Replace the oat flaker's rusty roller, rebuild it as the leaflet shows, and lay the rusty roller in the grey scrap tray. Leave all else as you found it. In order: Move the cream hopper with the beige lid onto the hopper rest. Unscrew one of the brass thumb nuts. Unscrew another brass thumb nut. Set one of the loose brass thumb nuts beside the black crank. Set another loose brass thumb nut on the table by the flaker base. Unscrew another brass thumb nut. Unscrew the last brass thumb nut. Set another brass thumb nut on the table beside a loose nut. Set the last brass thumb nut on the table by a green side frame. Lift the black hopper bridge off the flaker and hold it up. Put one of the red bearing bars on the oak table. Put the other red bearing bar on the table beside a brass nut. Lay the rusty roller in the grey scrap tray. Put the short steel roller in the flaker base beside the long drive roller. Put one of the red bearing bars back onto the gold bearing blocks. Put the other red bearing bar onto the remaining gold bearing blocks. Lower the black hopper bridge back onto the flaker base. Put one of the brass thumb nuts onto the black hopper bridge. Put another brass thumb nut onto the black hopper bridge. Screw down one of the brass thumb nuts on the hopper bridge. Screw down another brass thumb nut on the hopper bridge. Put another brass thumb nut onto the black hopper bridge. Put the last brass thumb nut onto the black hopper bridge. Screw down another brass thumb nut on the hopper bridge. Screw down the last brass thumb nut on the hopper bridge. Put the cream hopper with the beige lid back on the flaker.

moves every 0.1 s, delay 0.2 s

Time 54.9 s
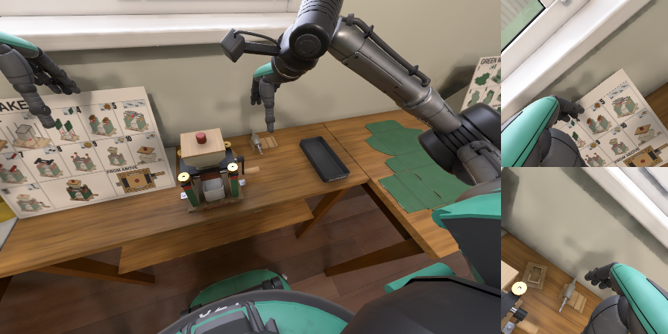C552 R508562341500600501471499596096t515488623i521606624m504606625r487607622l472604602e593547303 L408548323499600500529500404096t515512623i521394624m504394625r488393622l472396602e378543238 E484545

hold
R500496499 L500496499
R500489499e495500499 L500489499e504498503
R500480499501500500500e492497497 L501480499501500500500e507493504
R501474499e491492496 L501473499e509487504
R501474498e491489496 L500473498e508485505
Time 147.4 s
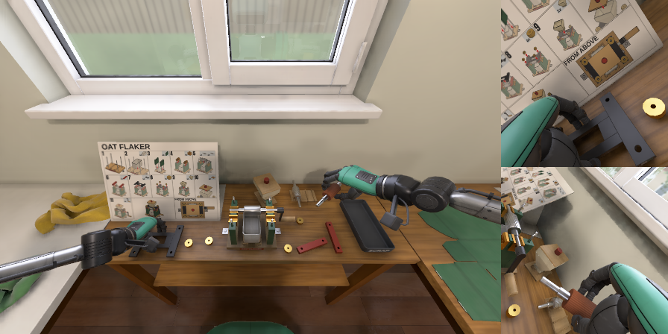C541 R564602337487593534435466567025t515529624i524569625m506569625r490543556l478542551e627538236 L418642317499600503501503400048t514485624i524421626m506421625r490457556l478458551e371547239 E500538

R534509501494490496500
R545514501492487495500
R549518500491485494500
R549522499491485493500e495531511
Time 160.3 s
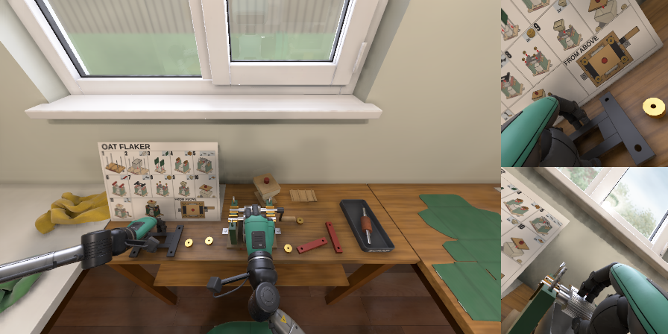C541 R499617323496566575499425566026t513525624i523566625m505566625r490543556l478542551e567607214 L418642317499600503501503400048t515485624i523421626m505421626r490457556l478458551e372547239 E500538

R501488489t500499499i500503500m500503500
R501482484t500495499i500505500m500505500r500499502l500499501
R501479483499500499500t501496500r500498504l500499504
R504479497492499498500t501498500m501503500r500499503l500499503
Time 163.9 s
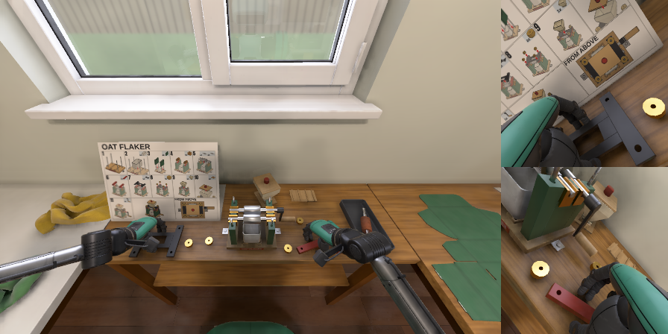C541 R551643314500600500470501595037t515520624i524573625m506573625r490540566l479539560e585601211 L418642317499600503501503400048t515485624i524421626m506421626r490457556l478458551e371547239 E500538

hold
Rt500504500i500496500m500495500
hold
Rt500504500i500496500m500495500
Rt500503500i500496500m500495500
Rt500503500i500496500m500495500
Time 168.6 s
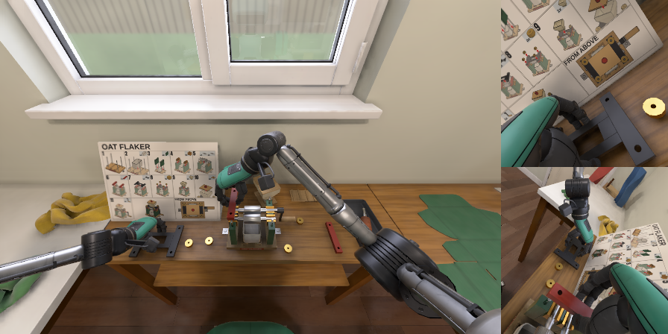C541 R484602327500600500400500499014t515530624i524560625m506559625r490543556l478541551e566588281 L418642317499600503501503400048t514485624i524421626m506421626r490457556l478458551e372547239 E500538

R499506500501498500500
R499505499501498500500
R500505499
R500506500500499500500
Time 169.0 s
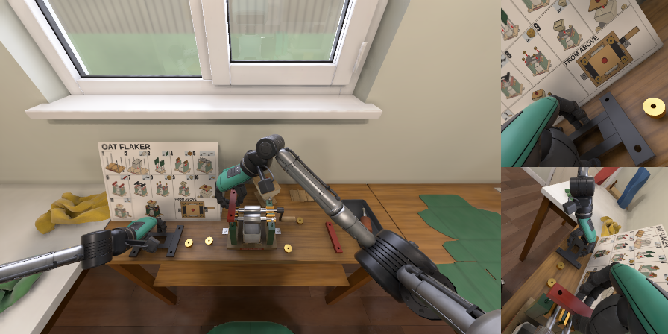C541 R484604327500600502400500496014t515530624i524560625m506559625r490543556l478541551e566588281 L418642317499600503501503400048t514485624i524421626m506421626r490457556l478458551e372547239 E500538

R500506500
R500505500t500525490i498489496m500486493
R500505500
R500506500
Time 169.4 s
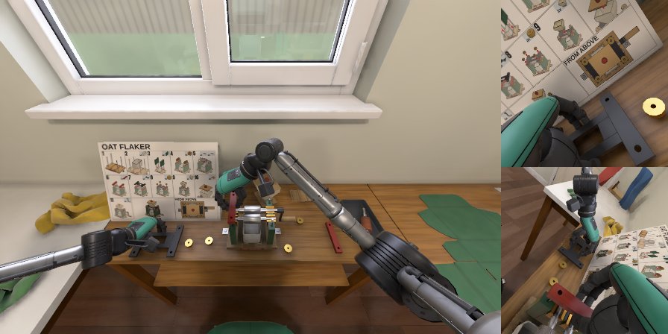C541 R484607327500600502400500495014t515530624i524560625m506559625r490543556l478541551e566589280 L418642317499600503501503400048t514485624i524421626m506421626r490457556l478458551e372547239 E500538

R500506499
R501505499
R501505500
R500506500
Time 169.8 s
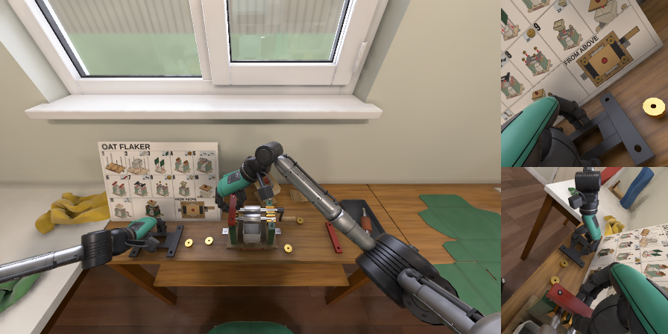C541 R483609327500600502400500495014t515530624i523560625m507559625r490543556l478541551e567589279 L418642317499600503501503400048t514485624i524421626m506421626r490457556l478458551e372547239 E500538

R500507499
R501509499
R501507500
R501506500
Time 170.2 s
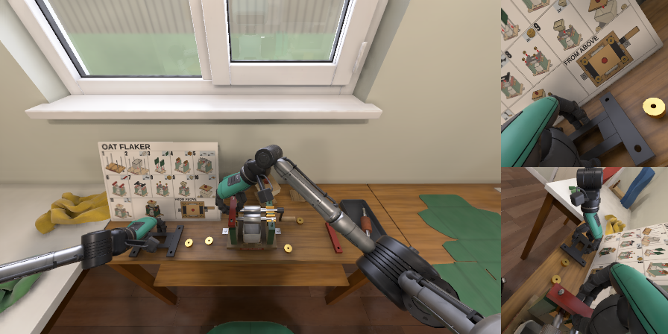C541 R483612327500600502400500495014t515530624i523560625m507559625r490543556l478541551e567590278 L418642317499600503501503400048t514485624i524421626m506421626r490457556l478458551e372547239 E500538

R500505500
R500504500
R500503500
hold
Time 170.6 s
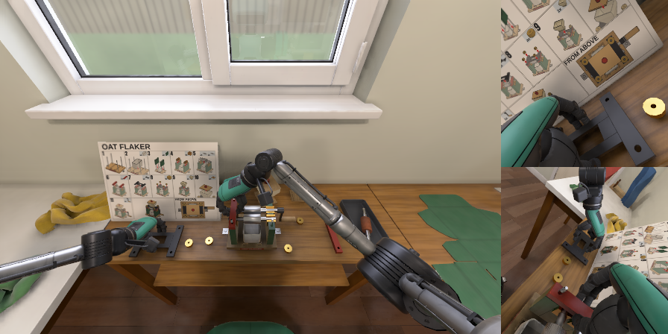C541 R484614327500600502400500495014t515530624i523560625m507559625r490543556l478541551e567591278 L418642318499600503501503400048t514485624i524421626m506421626r490457556l478458551e372547239 E500538

hold
R501501500t501518494i499492497m498490495
R501500500t500505499i500498500m499497499
Rt500499500i500501500m501500500
R500499500t500499500i500501500m501501500
R500494500t500498500i500502500m501502500
R500487500t500498500i500502500m500502500
R500479500t500494500i500506500m500508500r500499502l500500501
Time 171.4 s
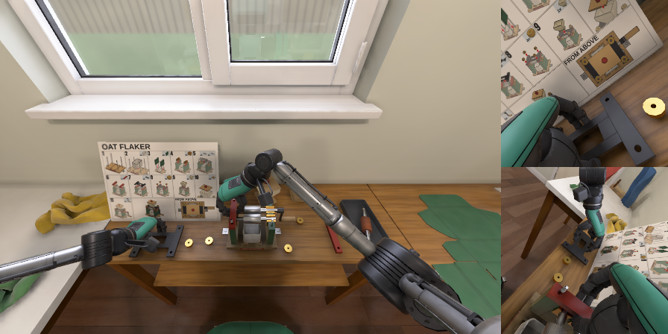C541 R484614327500600502400500495018t515528624i523562625m507561625r490543556l478541551e567591278 L418642317499600503501503400048t514485624i524421626m506421626r490457556l478458551e372547239 E500538

R503475499t500492500i500509500m499511500r500498504
R515476499t500494500i500508500r500499503l501498505
R530481498r500499506l500499503
R543490497500501500500i500502500l501497504
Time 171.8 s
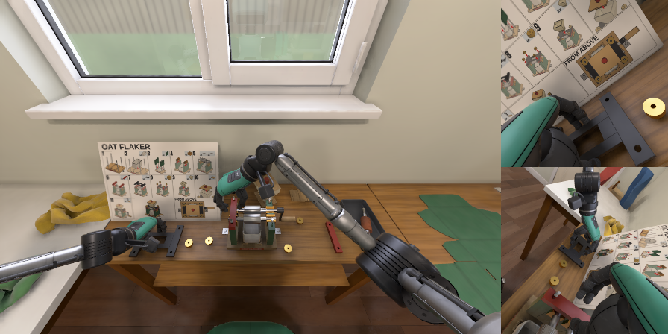C541 R484607327500600502400500495030t515523624i523568625m507568625r490542558l478541552e567589280 L418642317499600503501503400048t514485624i524421626m506421626r490457556l478458551e372547239 E500538

R551498496l501498503
R554503496r500500502l501499503
R554506496t500501500r500500502
R553508496499501499500
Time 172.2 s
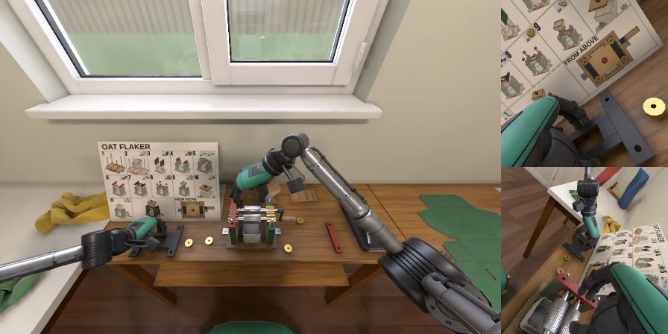C541 R500602326500600503400500496038t515520624i523572625m507573625r490541563l479538557e579588276 L418642317499600503501503400048t514485624i524421626m506421626r490457556l478458551e372547239 E500538

R553510496r500499502l500501501
R553512497
R552513497499500500500
R551515497e522495475
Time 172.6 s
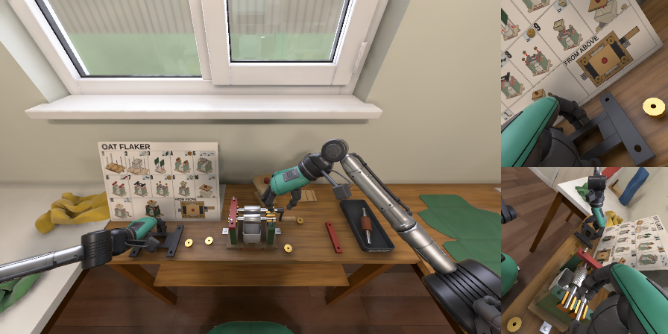C541 R523605325500600502400500497037t515521624i523572625m506573625r490541565l479539559e593587266 L418642317499600503501503400048t514485624i524421626m506421626r490457556l478458551e372547239 E500538

R551517496499501500500
R550519496
R549521497
R546526497
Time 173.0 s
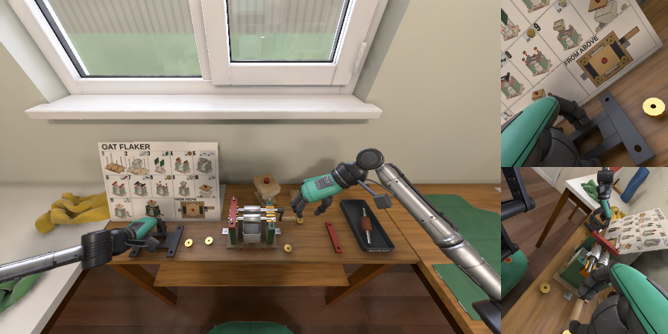C541 R545612323499600501400499498037t515521624i523573625m506573625r491540566l479539559e604585254 L418642317499600503501503400048t514485624i524421626m506421626r490457556l478458551e372547239 E500538

R543530497499501499500
R534535498
R523536499
R511529499
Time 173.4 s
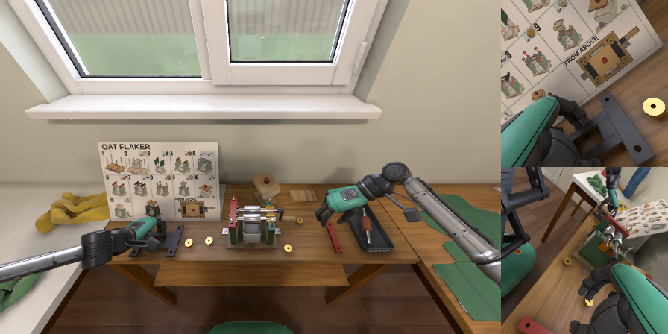C541 R565623322500600500400500499037t515521624i523573625m506573625r491540566l479539559e610582246 L418642317499600503501503400048t514485624i524421626m506421626r490457556l478458551e372547239 E500538

R504518499
R500508500
hold
hold
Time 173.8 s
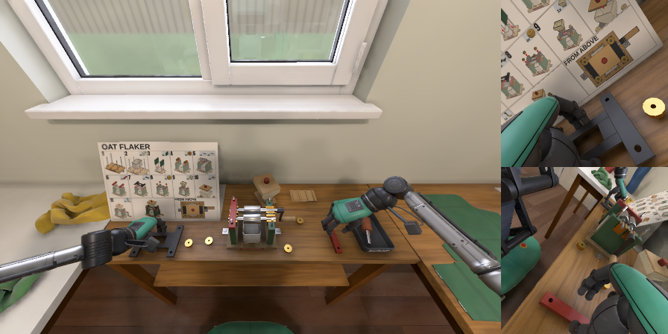C541 R571635322500600500400500499037t515521624i523573625m506573625r491540566l479539559e609583244 L418642317499600503501503400048t514485624i524421626m506421626r490457556l478458551e372547239 E500538

hold
R502508500500501500500
R503516501500502500500
R502520501
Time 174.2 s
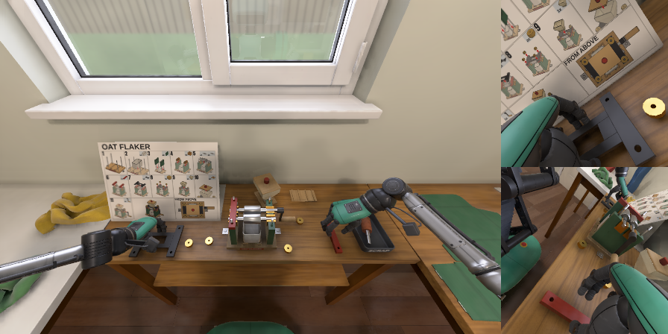C541 R571635322500600500400500499037t515521624i523573625m506573625r491540566l479539559e609584244 L418642317499600503501503400048t514485624i524421626m506421626r490457556l478458551e372547239 E500538

R501518500
R501511500
hold
hold
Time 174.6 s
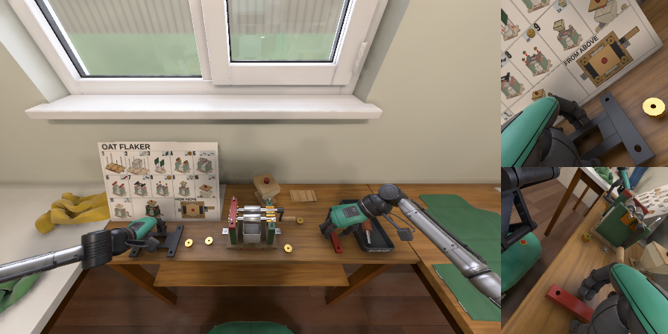C541 R572643322500600500400500500037t515521624i523573625m507573625r491540566l479539559e607586244 L418642317499600503501503400048t514485624i524421626m506421626r490457556l478458551e372547239 E500538

hold
Rt500504500i500495500m500495500
hold
Rt500504500i500495500m500495500
Rt500503500i500495500m500495500
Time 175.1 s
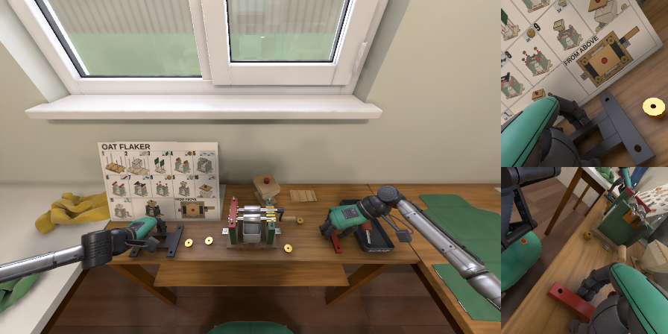C541 R572644322500600500400500500033t515523624i523570625m506571625r491540566l479539559e607586244 L418642317499600503501503400048t514485624i524421626m506421626r490457556l478458551e372547239 E500538

Rt500503500i500495500m500495500
Rt500503500i500495500m500495500
Rt500504500i500495500m500495500
Rt500504500i500495500m500495500
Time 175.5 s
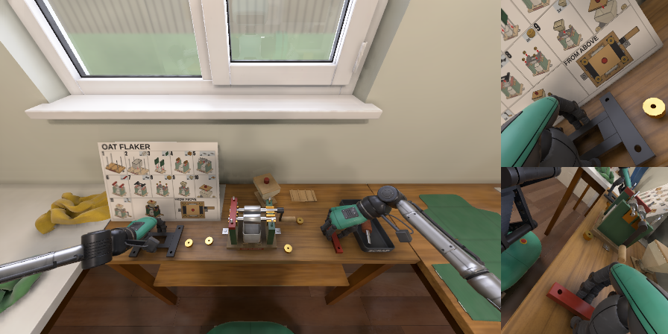C541 R572644322500600500400500500023t515527624i523564625m506564625r491540566l479539559e607586244 L418642317499600503501503400048t514485624i524421626m506421626r490457556l478458551e372547239 E500538

Rt500504500i500495500m500495500
Rt500504499i500497499m500498499
Rt501514496i499494498m499494497r500501498l500500499
Rt502524491i498490495m499490494r500500497l500500497
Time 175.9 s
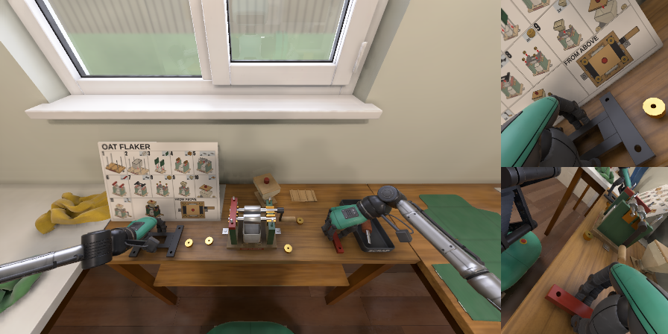C541 R572644322500600500400500500017t515528625i524560626m507560626r491540566l479539559e607586244 L418642317499600503501503400048t514485624i524421626m506421626r490457556l478458551e372547239 E500538

R500494500t503527490i498488495m499488494
R499483500i498486495m499487494r500500497l501501497
R496472500r500500497l501501498
R491465501l501501498
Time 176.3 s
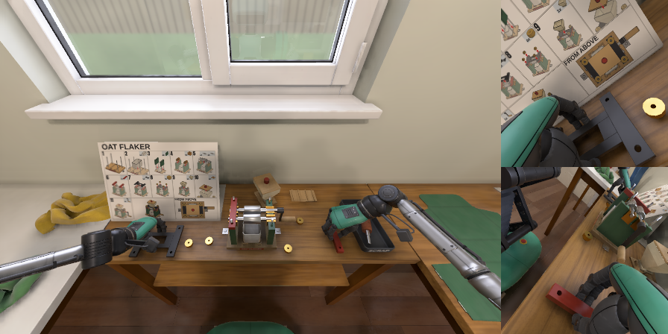C541 R572642322500600500400500500014t515531624i524560625m506560625r491540563l479539557e607586244 L418642317499600503501503400048t514485624i524421626m506421626r490457556l478458551e372547239 E500538

R482463502r499500497l500500498
R472462503
R465463503r500500497l500500498
R461466504
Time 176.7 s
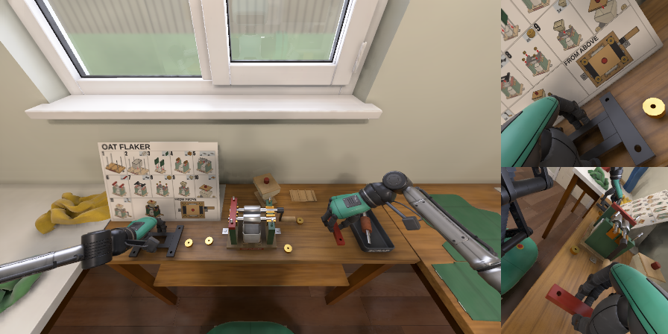C541 R566627323500600500400500501014t515530624i524559625m505560625r490540560l479540554e609583245 L418642318499600503501503400048t514485624i524421626m506421626r490457556l478458551e371547239 E500538

R459469504
R457471504500499501500t502526490r500501499l500501499
R456472505
R455474505
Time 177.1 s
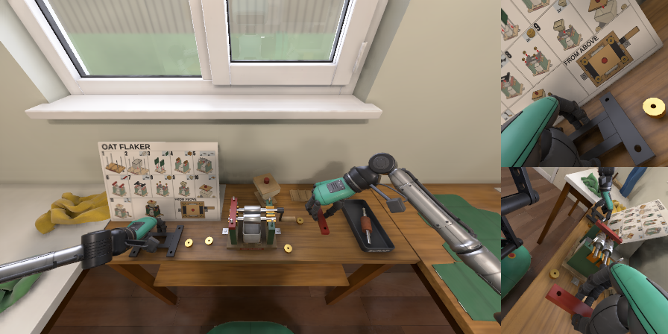C541 R550613324501600500400501500014t515530624i524559625m505560625r491540558l479540552e606583252 L418642317499600503501503400048t514485624i524421626m506421626r490457556l478458551e372547239 E500538

R454476505r499501499l500501499
R454478505
R454483504
R455492504500499500500r500502499
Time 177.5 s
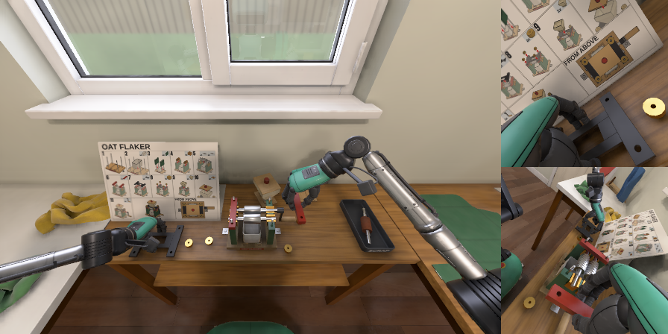C541 R530602326500600500400500500014t515530624i524559625m505560625r490541557l478542551e598585263 L418642317499600503501503400048t514485624i524421626m506421626r490457556l478458551e372547239 E500538

R466502503
R484510502
R497512500
hold
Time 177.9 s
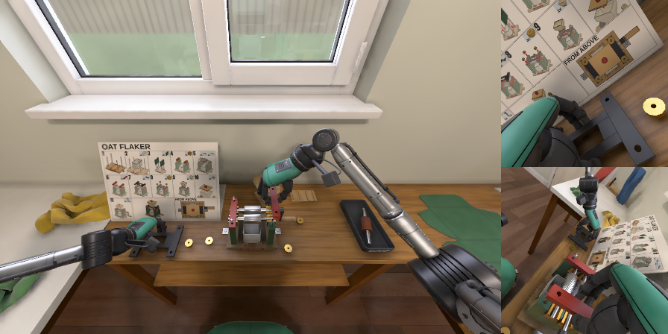C541 R514600328501600500400501499014t515530624i524559625m505560625r490543556l478542551e588586273 L418642317499600503501503400048t514485624i524421626m506421626r490457556l478458551e372547239 E500538

hold
hold
Lt502478496i499512498m500512497
hold
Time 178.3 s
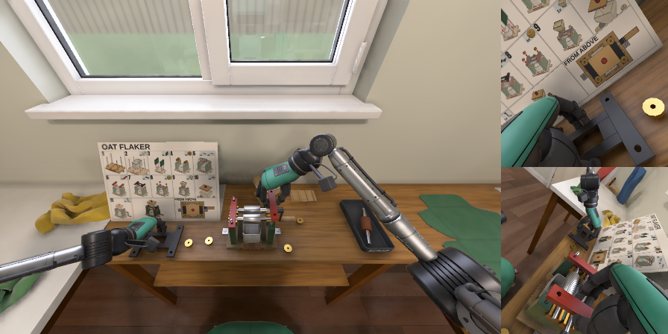C541 R514603328500600500400500499014t515530624i524559625m505560625r490543556l478542551e587587272 L418642318499600503501503400048t514485624i524421626m506421626r490457556l478458551e371547239 E500538

hold
hold
R500502500499501501500
R499505500
R498506500
